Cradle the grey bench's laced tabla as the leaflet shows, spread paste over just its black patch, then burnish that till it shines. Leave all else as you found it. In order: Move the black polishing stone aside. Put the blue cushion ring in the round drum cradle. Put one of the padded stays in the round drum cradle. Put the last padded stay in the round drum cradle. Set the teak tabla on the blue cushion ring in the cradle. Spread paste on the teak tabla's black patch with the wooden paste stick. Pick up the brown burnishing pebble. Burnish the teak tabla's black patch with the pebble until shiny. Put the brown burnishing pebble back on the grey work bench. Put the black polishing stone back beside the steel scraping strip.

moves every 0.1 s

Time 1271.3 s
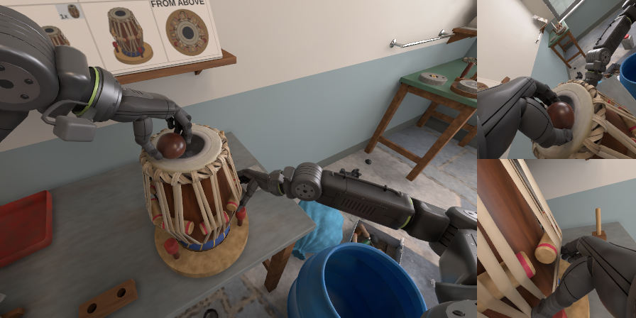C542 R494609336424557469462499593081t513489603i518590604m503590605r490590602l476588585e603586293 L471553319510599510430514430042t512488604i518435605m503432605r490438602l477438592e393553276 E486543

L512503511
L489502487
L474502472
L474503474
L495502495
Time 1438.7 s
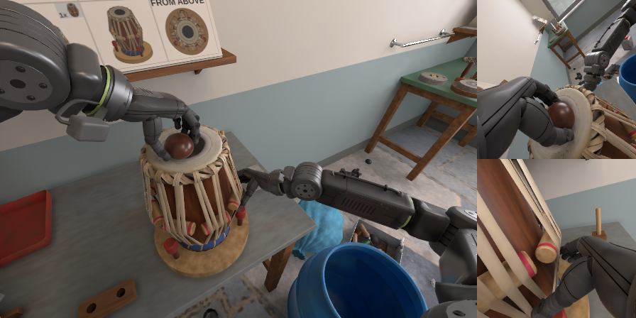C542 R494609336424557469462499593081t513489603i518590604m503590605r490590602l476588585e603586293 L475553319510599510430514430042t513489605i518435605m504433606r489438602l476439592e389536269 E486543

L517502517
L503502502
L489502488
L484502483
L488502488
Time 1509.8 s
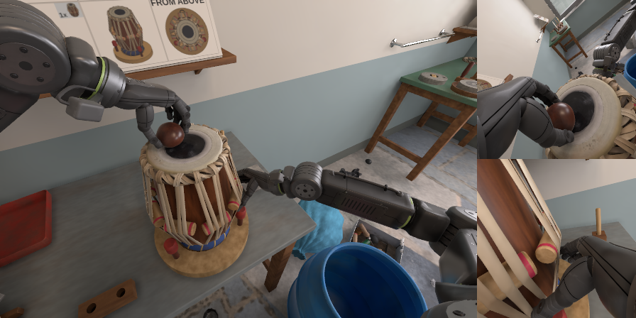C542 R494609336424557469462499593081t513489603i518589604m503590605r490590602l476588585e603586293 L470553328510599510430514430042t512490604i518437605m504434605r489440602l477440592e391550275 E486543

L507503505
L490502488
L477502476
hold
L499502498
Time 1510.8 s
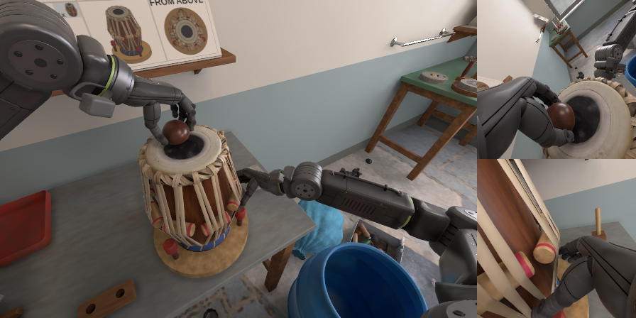C542 R494609336424557469462499592081t513489603i518589604m503590605r490590602l476588585e603586293 L470553328510599510430514430042t513490604i518436605m504434605r489440602l477440592e393550276 E486543

hold
L494503493
hold
hold
hold
L499501498e498498498
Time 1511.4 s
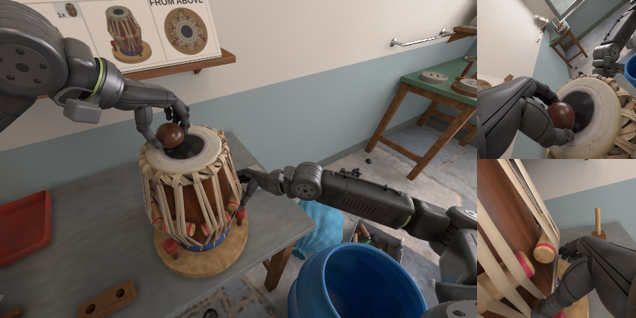C542 R494609336424557469462499592081t513489603i518589604m503590605r490590602l476588585e603586293 L468553326510599510430514430042t513489604i518436605m504434605r489440602l477440592e391550274 E486543

Lt500474495i499513498m500510498r501504499e499494498
L500500499t500491499i500504499m500503499r500501500
Lt500501500i500499500m500499500r500499500l500499500
Lt500501500i500499500m500499500r500499500l500498500
Lt500501500i500498500m500498500r500498500l500497500
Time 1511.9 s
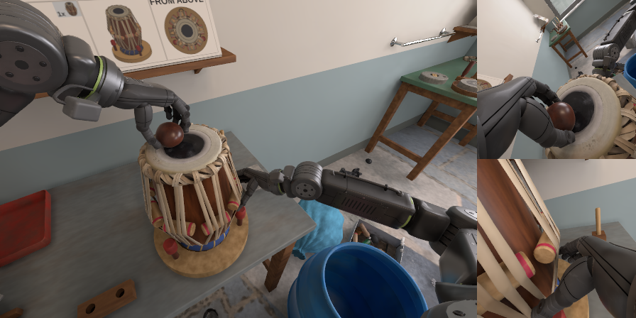C542 R494609336424557469462499592081t513489603i518589604m503590605r490590602l476588585e603586293 L468553326510599510430514430046t514492604i518434605m504432605r489438602l476439592e390548273 E486543

Lt500502500i500498500m500498500r500497500l500497500
Lt500506499i500494500m500494500r500493500l500493500
Lt499506500i500493500m500493500r500489500l500487500
Lt499503500i500495500m500496500
Lt499499500m499500500
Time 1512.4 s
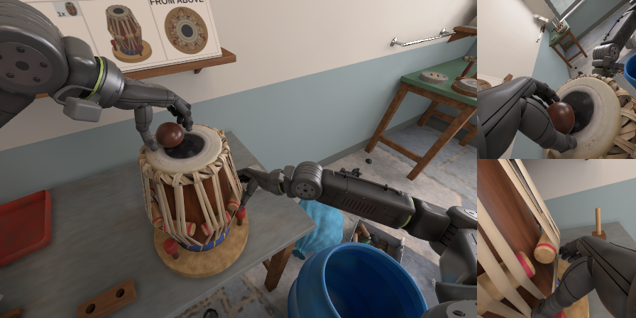C542 R494609336424557469462499592081t513489603i518589604m503590605r490590602l476588585e603586293 L469553326510599510430514430058t513497604i518427605m504426605r489427602l476425592e390548273 E486543

Ll501499500
Lt500498500
hold
hold
L499499498r501500500
L499498498e499493498
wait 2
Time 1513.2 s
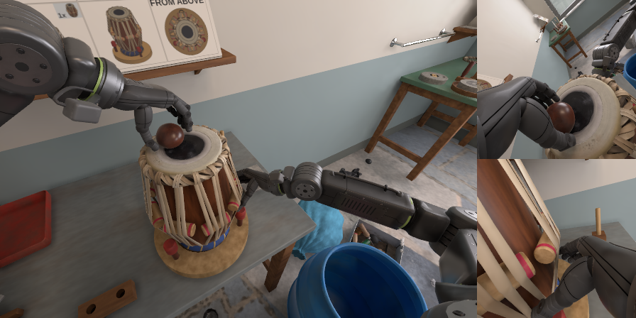C542 R494609336424557469462499592081t513489603i518589604m503590605r490590602l476588585e603586292 L468553326510599510430514430055t513495604i518427605m503427605r490426602l477425592e390548273 E486543

L499499499
hold
Lt500496500i500503500m500503500r500503500l500502500
Lt500494500i500505500m500505500r500505500l500505500
hold
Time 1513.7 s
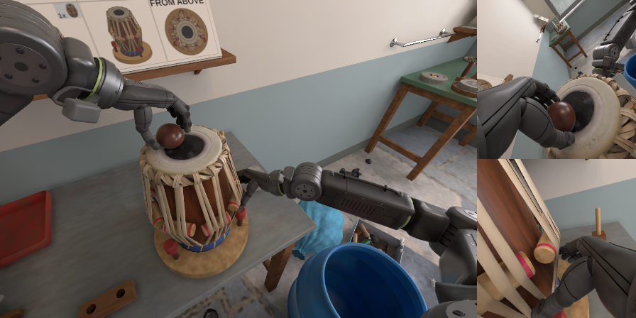C542 R494609336424557469462499592081t513489603i518589604m503590605r490590602l476588585e603586292 L468553326510599510430514430048t513491604i518430605m503430605r490430602l477428592e390547272 E486543

Lt500495500i500505500m500505500r500505500l500504500
Lt500500501i500505500m500505500r500505500l500505500
Li500505500m501500500r500505500l500505500
Lt500494500i500503500m500501500r500505500l500505500
Lt501479497i499507499m500504499
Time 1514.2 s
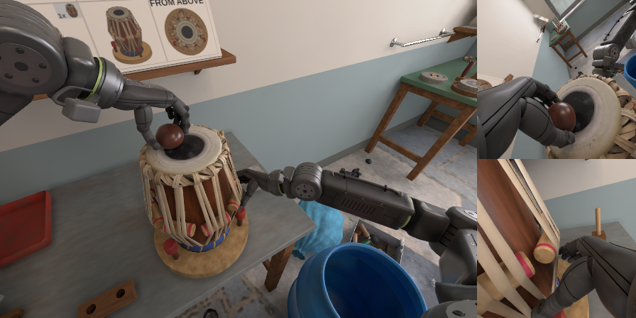C542 R494609336424557469462499592081t513489603i518589604m503590605r490590602l476588585e603586292 L468553326510599510430514430046t513491605i518434606m503432605r490437602l477435592e390547272 E486543

Lt503467491i499513497m500508498
Lt503466490i499516497m500509498
Lt502466490i499519496m501512498r500505499l500501500
Lt501468490m501513497r500506499l500502500
Li499521495m501514497
Li500520496
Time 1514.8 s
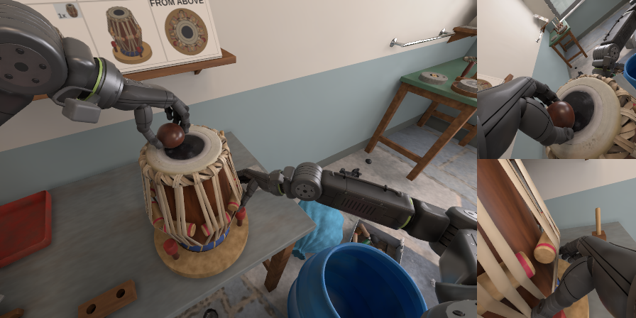C542 R494609336424557469462499592081t513489603i518589604m503590605r490590602l476588585e603586292 L468553326510599510430514430042t514487605i517434605m503432605r489437602l477438592e390547272 E486543

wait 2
L500500499
L500501499
L500502499
hold
L505502504500500501500
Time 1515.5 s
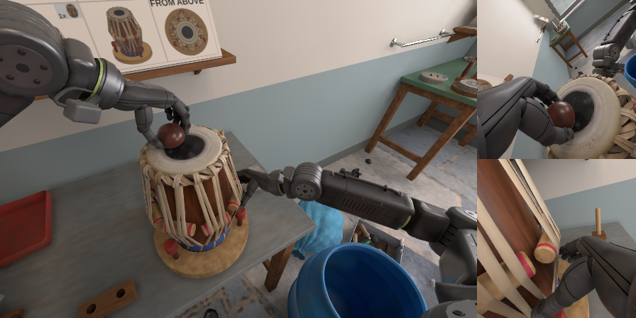C542 R494609336424557469462499592081t513489603i518589604m503590605r490590602l476588585e603586293 L468553326510599510430514430042t514488605i518434605m503432605r489438602l477438592e390548273 E486543

L514502513
L512502511t500466490m501512498r501505499
L498502497
L484503484
L479503478
